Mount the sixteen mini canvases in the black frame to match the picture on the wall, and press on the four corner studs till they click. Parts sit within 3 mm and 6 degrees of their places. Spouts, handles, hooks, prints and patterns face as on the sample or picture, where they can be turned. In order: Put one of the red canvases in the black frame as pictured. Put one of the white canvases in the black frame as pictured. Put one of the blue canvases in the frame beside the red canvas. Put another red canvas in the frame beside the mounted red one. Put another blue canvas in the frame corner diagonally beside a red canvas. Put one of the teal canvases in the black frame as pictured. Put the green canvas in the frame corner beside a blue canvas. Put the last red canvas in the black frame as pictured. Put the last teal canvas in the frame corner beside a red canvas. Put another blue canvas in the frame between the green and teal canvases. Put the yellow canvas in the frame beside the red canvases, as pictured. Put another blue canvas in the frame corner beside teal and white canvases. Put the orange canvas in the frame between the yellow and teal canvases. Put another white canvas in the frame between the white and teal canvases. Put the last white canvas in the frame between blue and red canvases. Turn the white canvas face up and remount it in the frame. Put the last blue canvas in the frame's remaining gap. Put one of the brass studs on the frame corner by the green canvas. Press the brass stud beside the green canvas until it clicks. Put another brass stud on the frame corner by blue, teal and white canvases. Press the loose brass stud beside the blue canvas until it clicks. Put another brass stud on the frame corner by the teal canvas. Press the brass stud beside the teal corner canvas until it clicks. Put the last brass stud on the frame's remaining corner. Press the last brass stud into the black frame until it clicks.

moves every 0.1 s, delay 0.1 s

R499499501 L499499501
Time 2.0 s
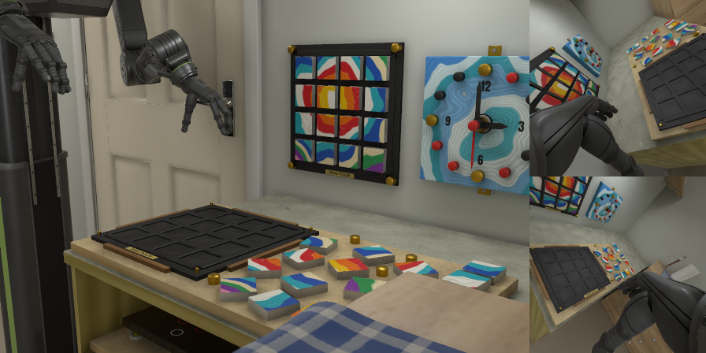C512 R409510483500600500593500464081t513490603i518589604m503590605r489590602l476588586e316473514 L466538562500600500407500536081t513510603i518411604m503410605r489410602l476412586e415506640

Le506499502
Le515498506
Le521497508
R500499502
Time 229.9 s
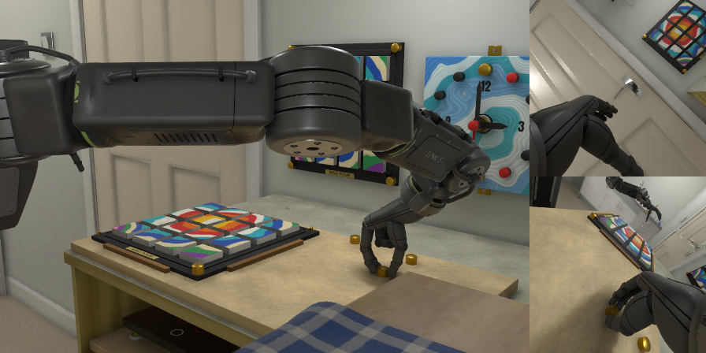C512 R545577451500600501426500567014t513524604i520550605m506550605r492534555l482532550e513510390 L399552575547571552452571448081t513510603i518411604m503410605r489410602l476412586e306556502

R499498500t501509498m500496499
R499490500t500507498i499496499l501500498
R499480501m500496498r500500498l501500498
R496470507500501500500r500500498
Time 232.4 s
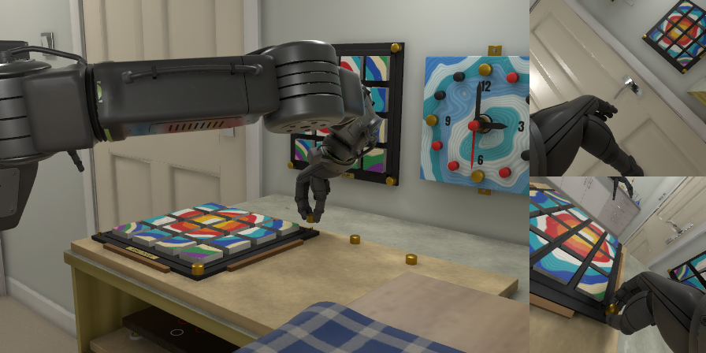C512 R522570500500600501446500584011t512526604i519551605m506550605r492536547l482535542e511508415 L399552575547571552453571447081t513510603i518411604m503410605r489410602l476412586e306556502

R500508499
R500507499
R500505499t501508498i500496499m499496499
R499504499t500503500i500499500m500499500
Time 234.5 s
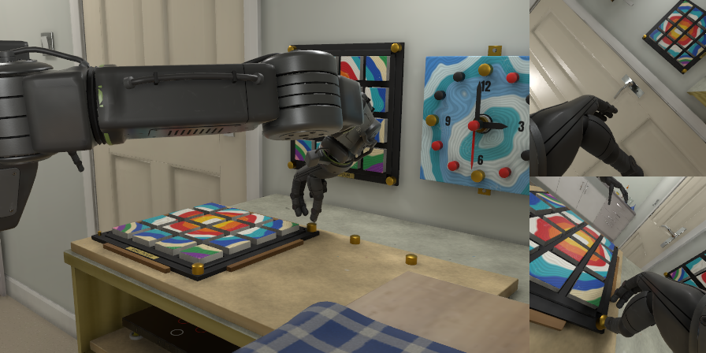C512 R520570504496600507446492584022t512522604i520557606m505556605r492533551l482533546e511511415 L399552575547571552453571447081t513510603i518411604m503410605r489410602l476412586e306556502

R499508500r500500502e500504503
R499511500r500500502l501499502e499504504
R499515500t501500500
R499516500r500500502
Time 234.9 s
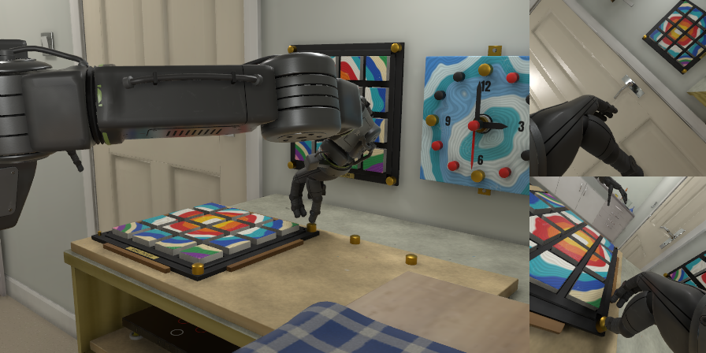C512 R519571504496600508446491584022t512522604i520557606m505557605r492533553l482532548e511511416 L399552575547571553453571448081t513510603i518411604m503410605r489410602l476412586e306556502

R500515500l500501501
hold
hold
R500504500t501499502
R500496498500500500500
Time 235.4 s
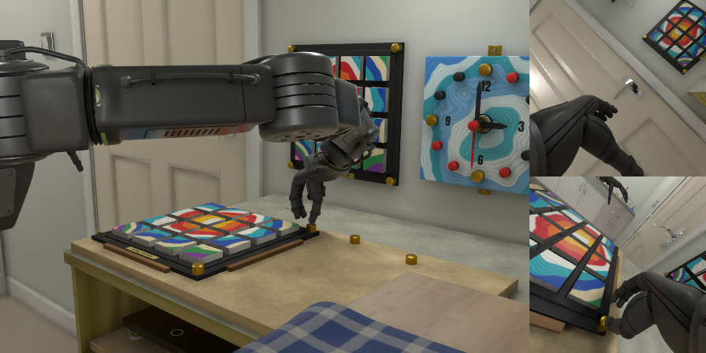C512 R520571504496600507446492584022t512523604i520557606m505557605r492533555l482533549e511511416 L399552575547571553453571448081t513510603i518411604m503410605r489410602l476412586e306556502

R504495493497500498500t502499502
R507497487494500496500
R506502487494500496500t501498501
R503506491t499499500
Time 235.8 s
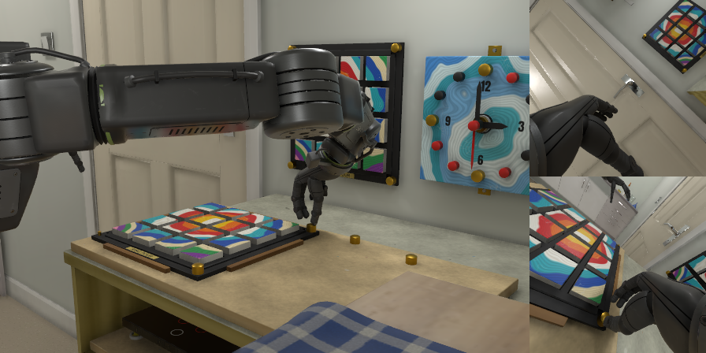C512 R521571501499600502446498584023t514522605i520557606m505557605r492533555l482533549e511509415 L399552576547571552452571447081t513510603i518411604m503410605r489410602l476412586e306556502

R501509496t499500499r500500501l500500501
R500510498
hold
hold
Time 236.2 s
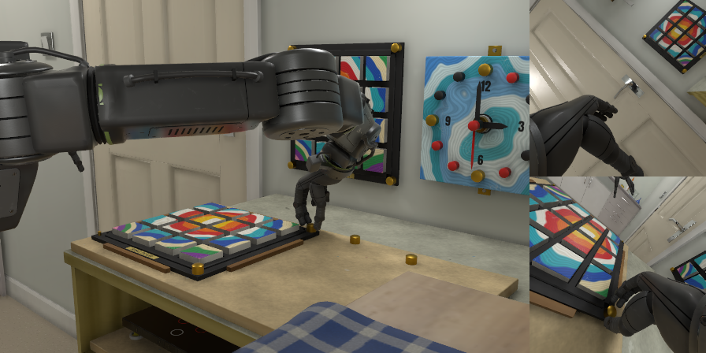C512 R522574501500600500446500584023t513522605i520557606m505557605r492533556l482533550e511510415 L399552575547571552452571447081t513510603i518411604m503410605r489410602l476412586e306556502

hold
Rt500503500i500496500m500498500
Rt500505500i500494500m500496500
R500501499t500505500i500493500m500496500
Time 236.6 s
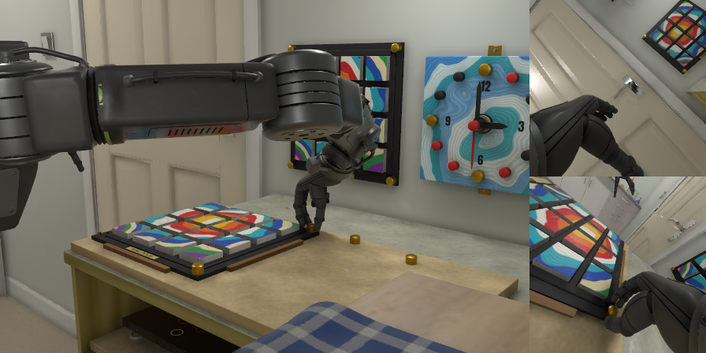C512 R522574501500600501446500584019t513524605i520555606m505555605r492533556l482533550e511510415 L399552575547571552453571447081t513510603i518411604m503410605r489410602l476412586e306556502

Rt499500500i500493499m500495500
Ri500493499m500495500
Rm500495500
Ri500499500m500497500
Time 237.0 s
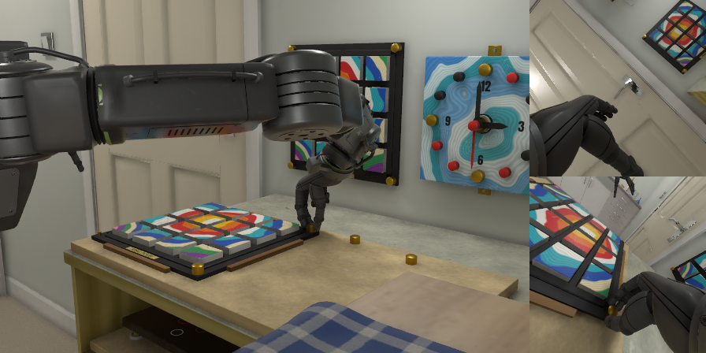C512 R522574501500600501446500584014t512523605i520549606m505550605r492533556l482533550e511510415 L399552575547571552453571447081t513510603i518411604m503410605r489410602l476412586e306556502

Rt500506499i499498499m500500499r500500499l500500499
Rr500500498l500500498
hold
Rt501504499m500499500r500501498
Rl500500499
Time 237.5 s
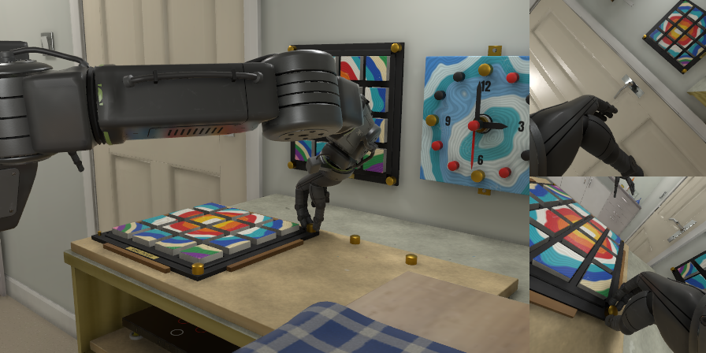C512 R522574501500600500446500584013t513524605i520550606m506551605r492534553l482533548e511510415 L399552575547571552453571447081t513510603i518411604m503410605r489410602l476412586e306556502

hold
hold
R500500499
hold
R500498499
R500497499
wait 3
R500488499t500502499i500498499e499491500
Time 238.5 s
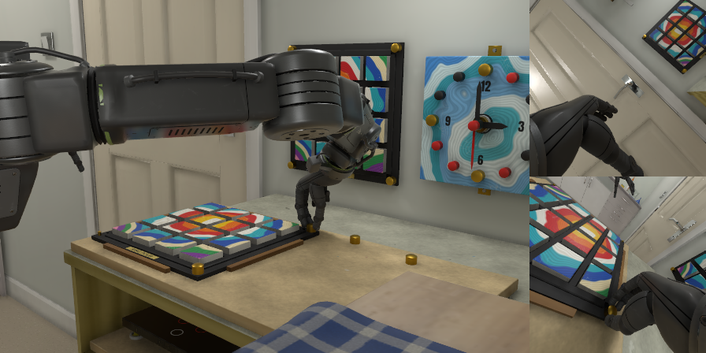C512 R522573501500600500446500584013t513525605i520550606m506551606r492534553l482533548e511510415 L399552575547571552452571447081t513510603i518411604m503410605r489410602l476412586e306556502

R501479498t500501500i500499500m500499500
R507475494500501500500t500499500i500501500m500501500
R515479488500502500500t500496500i500506500m500505500r500500501l500500501
R530487479500504500500t500491500i500511500m500510500
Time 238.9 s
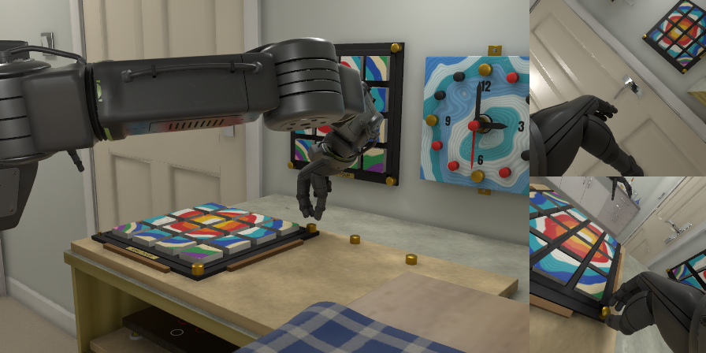C512 R524567499500600500447500585015t513524604i520551605m506552605r492534553l482533548e512506414 L399552575547571552453571447081t513510603i518411604m503410605r489410602l476412586e306556502

R541496472500506500500t500494500i500509500r500500502l500500501
R544509470500506500500t500497500l501500501e502508491
R540518472500506500500e502513495
R527516481
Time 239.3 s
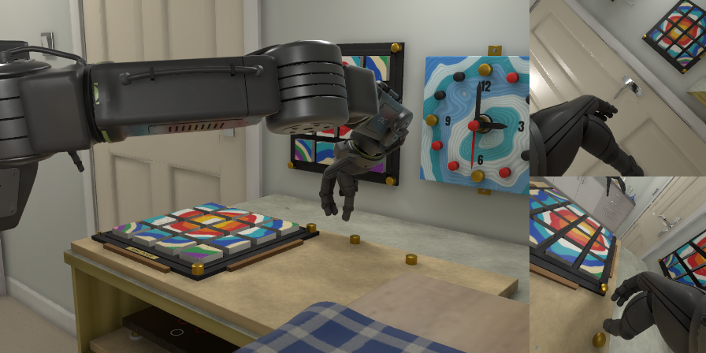C512 R535567492500600501452499587029t513519604i520560605m506560605r492534555l482533549e512508411 L399552575547571552452571448081t513510603i518411604m503410605r489410602l476412586e306556502

R514510489l500500501
Rr500499501
hold
hold
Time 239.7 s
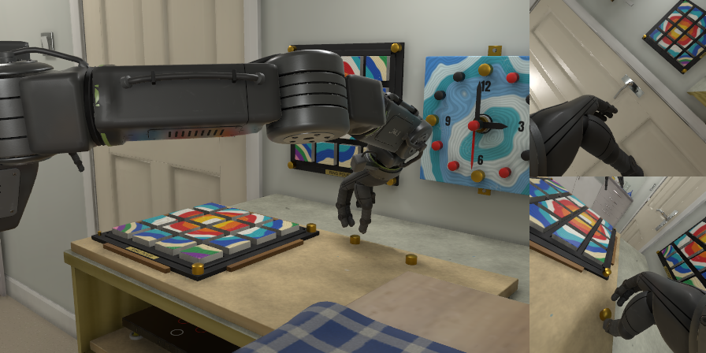C512 R540571489500600501454500589029t513519604i520560605m506560605r492533556l482533550e513510410 L399552575547571552452571448081t513510603i518411604m503410605r489410602l476412586e306556502

hold
R500506500
R500513501t500502500i500497500m500497500
R499515501t500505500i500494500m500495500
R499513500m500495500
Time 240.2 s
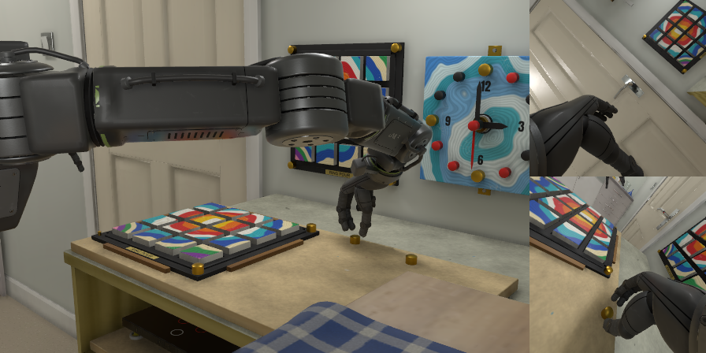C512 R540573489500600500454500589026t513520604i520558606m506558605r492533556l482533550e512511410 L399552575547571552452571447081t513510603i518411604m503410605r489410602l476412586e306556502

R500508499t500504500i500494500m500494500
R500505499t500504500i500494500m500494500
Ri500494500m500494500
R499501499t500504500i500494500m500494500
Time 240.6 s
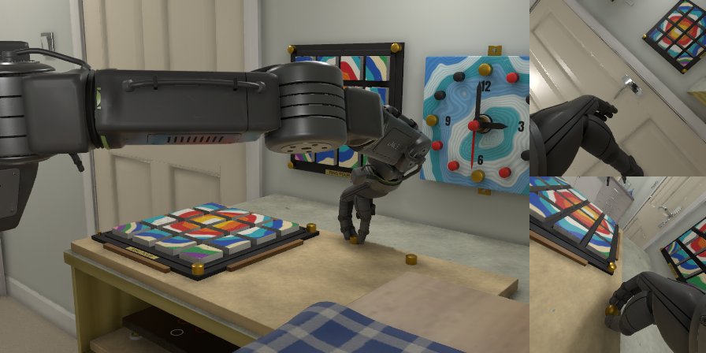C512 R540576489500600500454500589014t513524605i520550606m506551606r492533556l482533550e512513411 L399552575547571552452571448081t513510603i518411604m503410605r489410602l476412586e306556502

Rt500502499i499498499m500499499
Rt500508498i499497498m499498498r500501498l500500499
Rt501513496i499496498m499496497r500500497l501500498
Ri499495498
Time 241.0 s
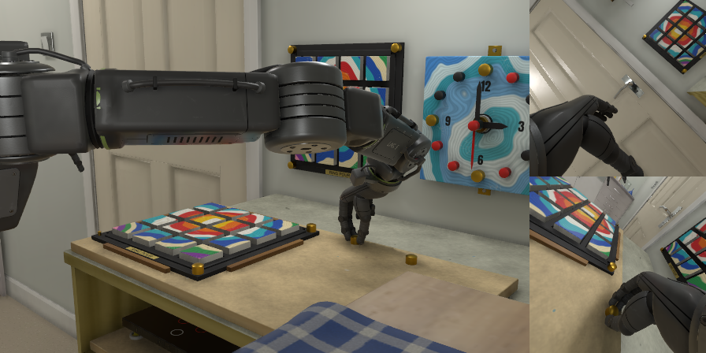C512 R540576489500600500454500589012t513525604i520549605m505550605r492534554l482533549e512514411 L399552575547571552453571447081t513510603i518411604m503410605r489410602l476412586e306556502

R500498499i499494498m500494498r500500498l501500498
R499490499r500500498l500500498
R498480500r500500498l500500498
R493470505r500500498l500500498
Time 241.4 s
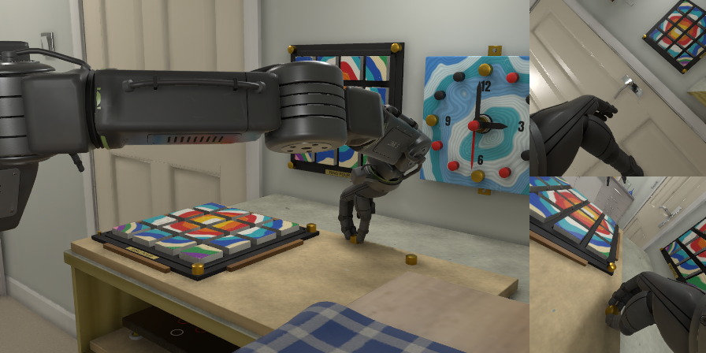C512 R540574489500600501454500589011t513526604i520549605m505550605r492534552l482533547e512512410 L400552575547571552452571447081t513510603i518411604m503410605r489410602l476412586e306556502

R485465511500499500500e499480502
R474468521r500500498l500500498e498480508
R464475529e497481514
R456485535500498500500e495485519
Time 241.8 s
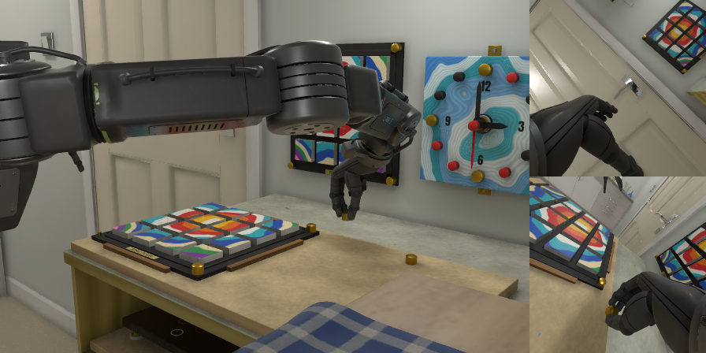C512 R534564494500600500453500588011t513526604i520549605m505550605r492533549l482533545e512506411 L399552575547571552452571448081t513510603i518411604m503410605r489410602l476412586e306556502

R451492539r500501498l500501499
R448496542500498501500
R447498543
R446499543500498500500e488495535
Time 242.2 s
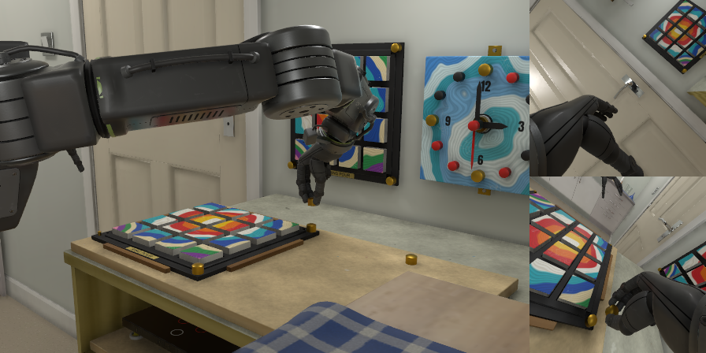C512 R518563508500600500451500587011t513526604i520549605m505550605r492534548l482534544e510503419 L399552575547571552453571447081t513510603i518411604m503410605r489410602l476412586e306556502

R446499543501498500500r499501499l500501499e486495537
R446499543501498500500e483495539
R447499543501498500500e480496540
R447499543e477497542
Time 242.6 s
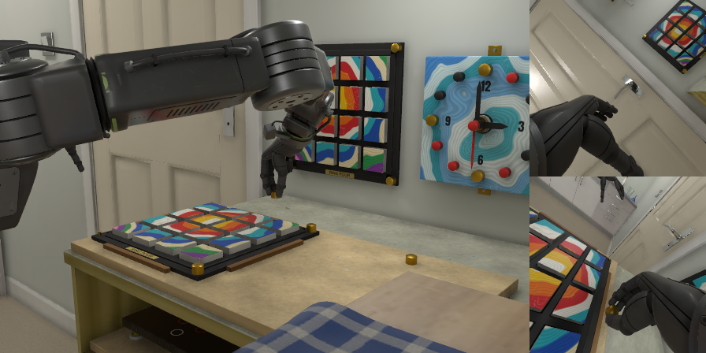C512 R501563522500600500450500586011t513526604i520549605m505550605r491535547l482535543e505501431 L399552575547571552453571447081t513510603i518411604m503410605r489410602l476412586e306556502

R447499543500498500500e474501542
R447499543501498500500e472504542
R447500542501498500500e470509542
R451504539501498500500e470515538
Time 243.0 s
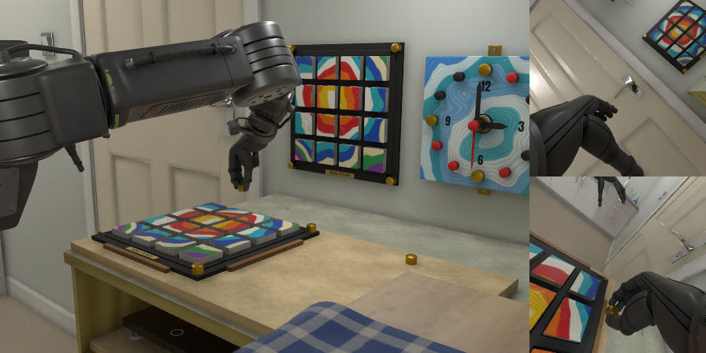C512 R485563536500600500448500585011t513526604i520549605m505550605r491535547l482535543e496502445 L399552575547571552453571447081t513510603i518411604m503410605r489410602l476412586e306556502

R457510534e470517535
R468517525
R477521517
R487517509
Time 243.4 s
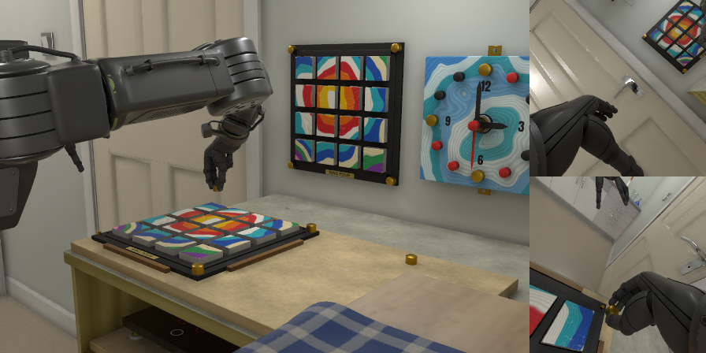C512 R473567545500600500447500585011t513526604i520549605m505550605r491535547l482535543e488507454 L399552576547571552453571447081t513510603i518411604m503410605r489410602l476412586e306556502

hold
hold
hold
hold
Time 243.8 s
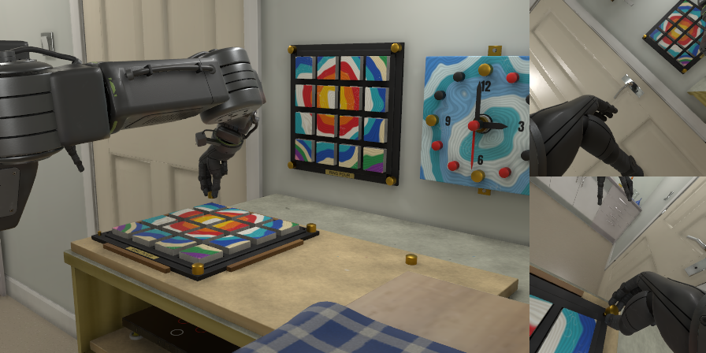C512 R471570546500600500447500585011t513526604i520549605m505550605r491535547l482535543e486509455 L399552575547571552453571447081t513510603i518411604m503410605r489410602l476412586e306556502

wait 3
R501499498
hold
hold
R500499498
hold
hold
R499503499
R498507499
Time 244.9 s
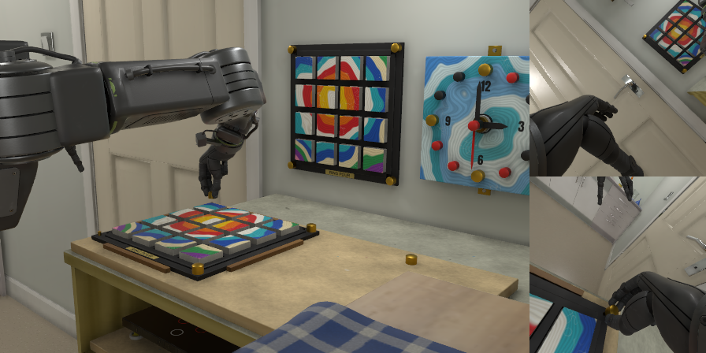C512 R471570546500600500447500585011t513526604i520549605m505550605r491535547l482535543e487509455 L399552575547571552453571447081t513510603i518411604m503410605r489410602l476412586e306556502

R498509499
R499508499
R500506498
R500504498t500508498i499496499m500496498r500501500
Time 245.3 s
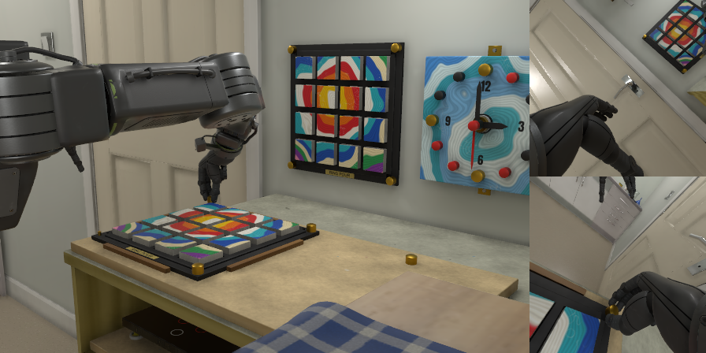C512 R471573546500600500447500585011t513526604i520549605m505550605r491535547l482535543e486511456 L399552575547571552453571447081t513510603i518411604m503410605r489410602l476412586e306556502

R500503498t500503499i500499499m500498499
Rt500499500i500501500m500501500r500499500
Rt500499500i500501500m500501500r500499500
Rt500498500i500502500m500502500
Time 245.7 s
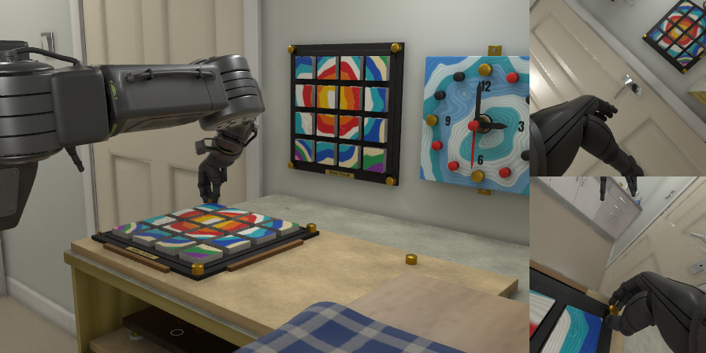C512 R471574546500600500447500585014t513525604i521550605m505551606r491535547l482535543e486512456 L399552575547571552453571447081t513510603i518411604m503410605r489410602l476412586e306556502

Rt500498500i500502500m500502500
Rt500496500i500503500m500503500
hold
Rt500497500
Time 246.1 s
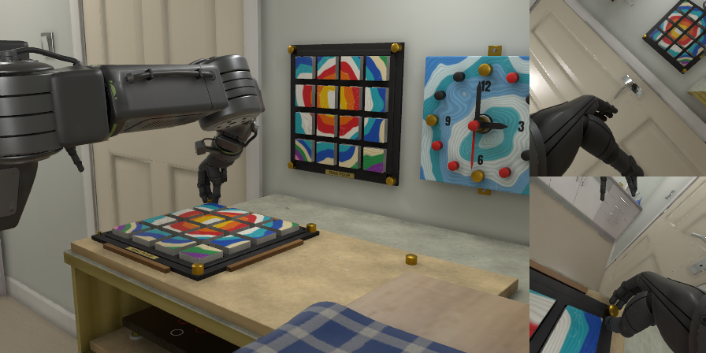C512 R471574546500600500447500585020t513521604i521553605m505554606r492535547l482535543e486512456 L399552575547571552453571447081t513510603i518411604m503410605r489410602l476412586e306556502

hold
Rt501498500
Rt501500500
hold
Rt500501500
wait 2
R500492499
R499486500
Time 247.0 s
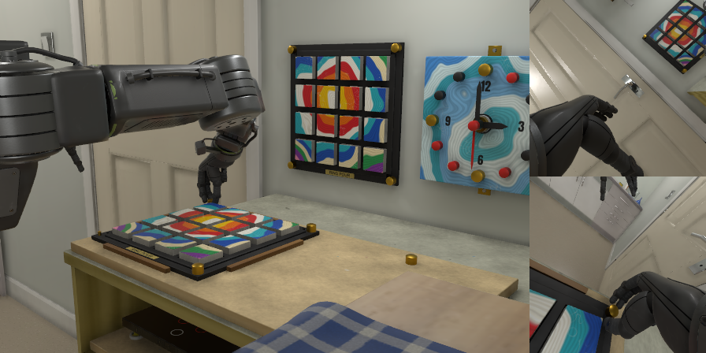C512 R471573546500600500447500585021t513521604i521554605m505555606r492535547l482535543e486511456 L399552575547571552453571447081t513510603i518411604m503410605r489410602l476412586e306556502

R496484504504499503500i500503500m500502500r500500502l500499502
R493488509508499505500t499502500i499503500r500499503l500499504
R494495509r500499506l500499503
R496501505505500503500
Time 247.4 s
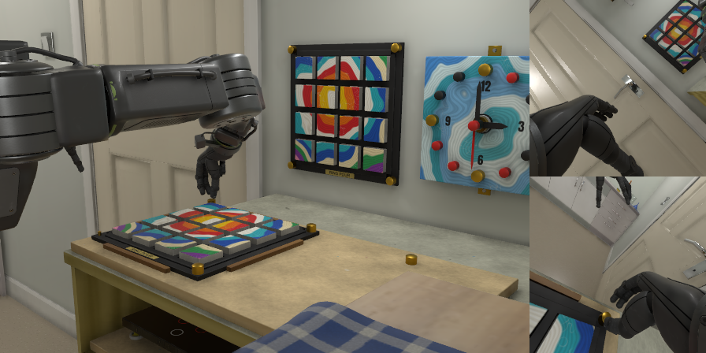C512 R469570549497600506446493584022t513522604i520557605m505556606r492534551l481534546e486512456 L399552575547571552453571447081t513510603i518411604m503410605r489410602l476412586e306556502

R498506501l501499503
R499508499r500500502
R499511499r500500502
R499514499t500499501l500500502e495506505
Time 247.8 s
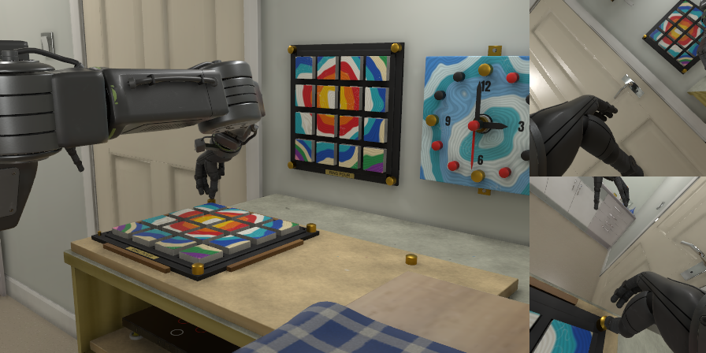C512 R469571550496600508446491584021t513523604i520557605m505557606r492534554l482533549e486513456 L399552575547571553453571448081t513510603i518411604m503410605r489410602l476412586e306556502

R499515500e495507504
hold
hold
Rt501497502
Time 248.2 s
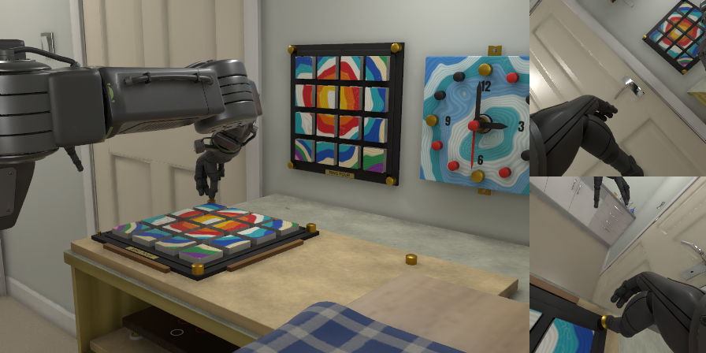C512 R469571549496600508447492584020t512524604i520557605m505557606r492534555l482533550e485513456 L399552575547571553453571448081t513510603i518411604m503410605r489410602l476412586e306556502

Rt501496502
hold
R499512500t500495502
R499504499
R501496497500500500500t500494502
R504495492497500498500
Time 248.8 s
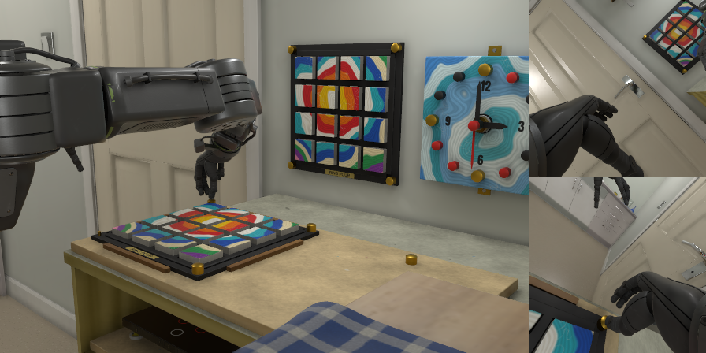C512 R469571550496600507446492584021t512524605i520557605m505557606r492534555l482533550e485513457 L399552575547571553453571448081t513510603i518411604m503410605r489410602l476412586e306556502

R507497487493500496500t501494501
R506502486t501496500
R504506490t500502499
R501509495498500499500
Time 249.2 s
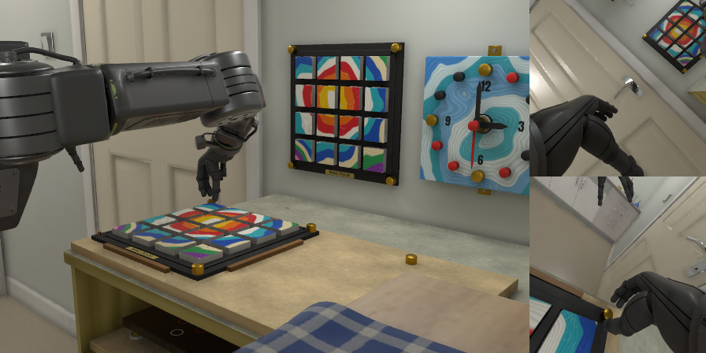C512 R471571546500600501446499584025t513519605i520557605m505557606r492534555l482533550e487510455 L399552575547571552453571447081t513510603i518411604m503410605r489410602l476412586e306556502

R500509498t500503499
R500506499
hold
hold
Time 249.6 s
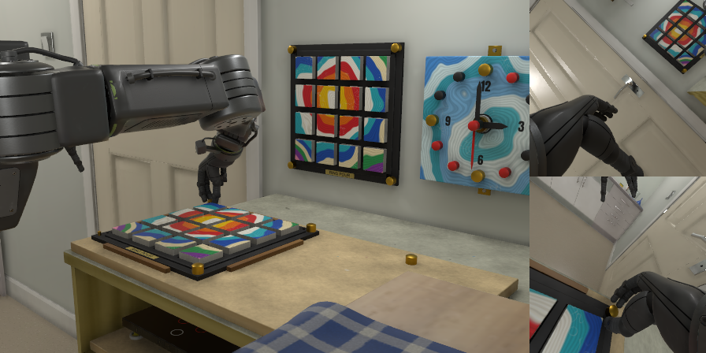C512 R471574546500600500446500584022t513522604i520557605m505557606r492534555l482533550e486511456 L399552576547571552453571447081t513510603i518411604m503410605r489410602l476412586e306556502

Rt500502500i500497500m500496500
Rt500504500i500495500m500494500
Ri500495500m500494500
Rt500505500i500495500m500499499
Rt500504500i500495500
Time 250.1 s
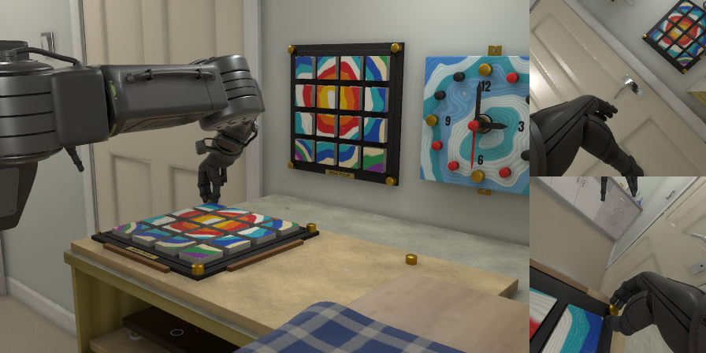C512 R471574546500600500446500584016t513525604i520553605m505553606r492534555l482533550e486512456 L399552575547571552453571447081t513510603i518411604m503410605r489410602l476412586e306556502

Rt500505500i500499500
Rt500502499i500498499m500498499
Rt500503499i499497499m500497499r500500499l500500499
Rr500500498l500500498
hold
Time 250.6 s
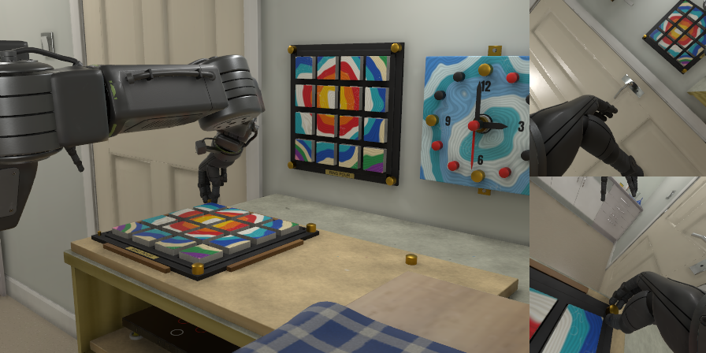C512 R471574546500600500446500584013t513526605i520551606m505553605r492534554l482533549e486512456 L399552575547571552453571447081t513510603i518411604m503410605r489410602l476412586e306556502

hold
hold
R500499498
R500498498
R500497498
hold
Rr500501499l501501499
R500497499
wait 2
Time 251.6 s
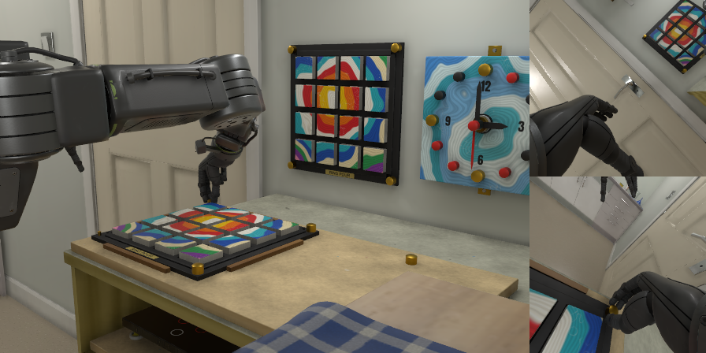C512 R471573546500600500446500584013t513526605i520551606m505553605r492534552l482534547e486511456 L399552575547571552453571447081t513510603i518411604m503410605r489410602l476412586e306556502

hold
R500489498i500498499m500499499
R501480497t500501500i500499500m500499500
R507476492500501500500t500499500i500501500m500501500
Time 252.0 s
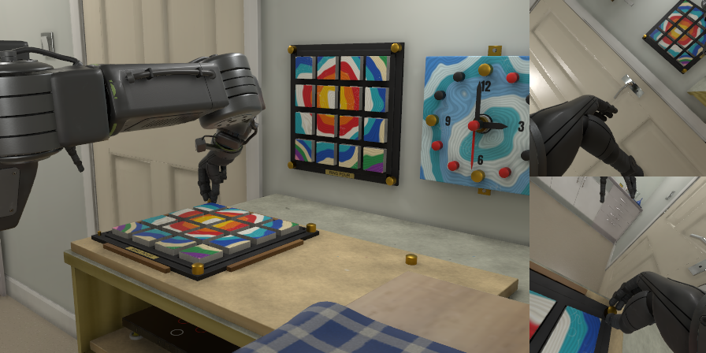C512 R471572546500600500446500584010t513528604i520549605m505552605r492534552l482534547e486511456 L399552575547571552453571447081t513510603i518411604m503410605r489410602l476412586e306556502

R514477485500502500500t500496500i500506500m500504500r500500501l500500501e513481486
R526481474500504500500t500491500i500510500m500509500r500500502e522479476
R536486464500505500500m500507501l500499502
R544491456500506500500t500495500l500500501
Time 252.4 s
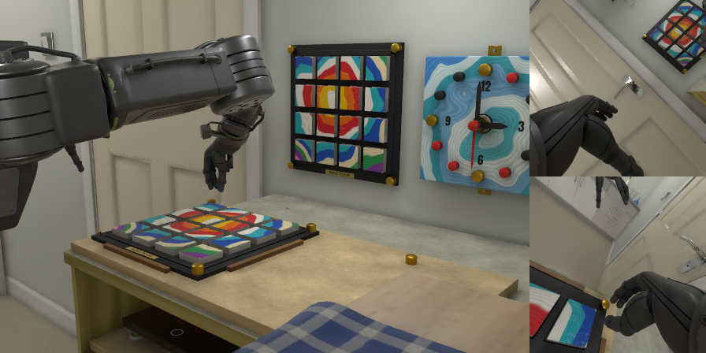C512 R478564540501600500449500586026t513521604i520558606m505559605r492534554l482533548e493503449 L399552575547571552453571447081t513510603i518411604m503410605r489410602l476412586e306556502

R549495451500507500500m500501500r500500501l500500501
R552498449500507500500l500500501e531493452
R553499448500508501500r500499501e528495449
R553499447500508501500e524495450
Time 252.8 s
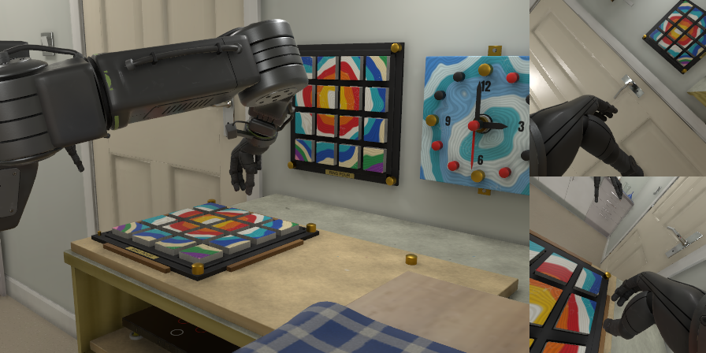C512 R492563527501600501455500589029t513519604i520560606m505560605r492534555l482533550e501501437 L399552575547571552453571448081t513510603i518411604m503410605r489410602l476412586e306556502

R553500447499508500500
R553499447499507500500
R554500447499507500500
R554500447500508500500e512505454
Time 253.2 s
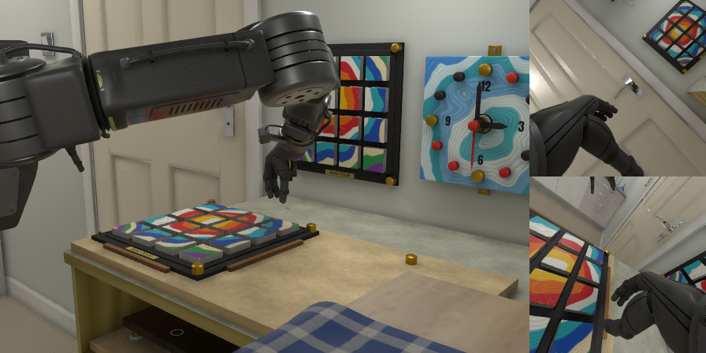C512 R511563509500600501464500593029t513519604i520560606m505560605r492533556l482533550e510500417 L399552575547571552453571447081t513510603i518411604m503410605r489410602l476412586e306556502

R554500447500508500500e509504456
R553499447500508500500e507505460
R553499447499508500500e504506461
R553499448499507500500e503508467
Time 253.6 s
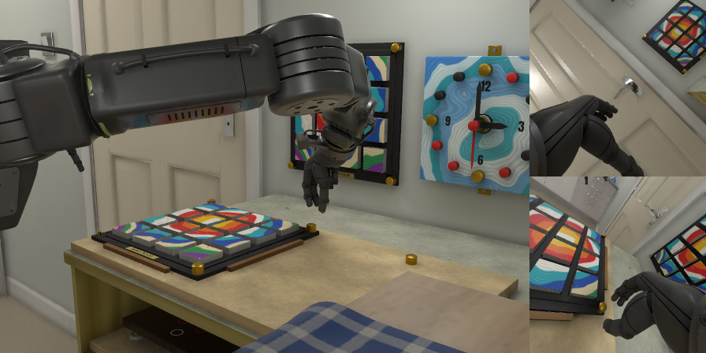C512 R528563492500600501472499596029t513519604i520560606m505560605r492533556l482533550e513502403 L399552575547571552453571448081t513510603i518411604m503410605r489410602l476412586e306556502

R554499448499507500500e501507470
R554500448500508500500
R553501448500508500500
R548505452500507499500
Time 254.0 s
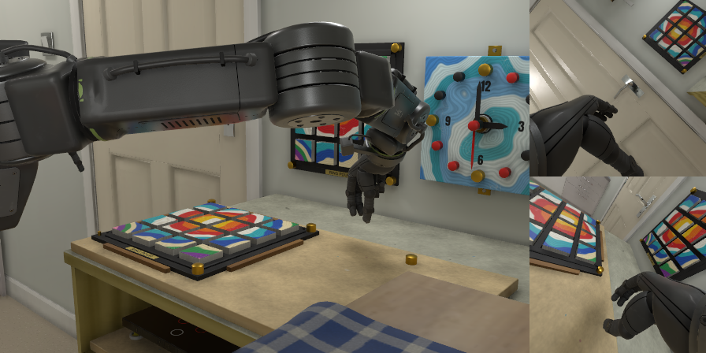C512 R546564476500600501480499598029t513519604i520560606m505560605r492533556l482533550e513505393 L399552575547571552452571448081t513510603i518411604m503410605r489410602l476412586e306556502

R542509458500506499500
R532517468499505499500
R523521477
R513517487
